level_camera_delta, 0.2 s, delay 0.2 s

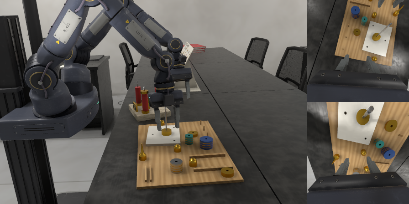R 31 380 891, 4 98 -17, 97 0 26, 54. L 99 353 1136, 6 90 -43, -99 -1 -15, 54. Base. Camera 483, -2 31 95, 100 6 0

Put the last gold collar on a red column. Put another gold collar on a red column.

R571515423496506499500 L522543405500500500500 B500500500
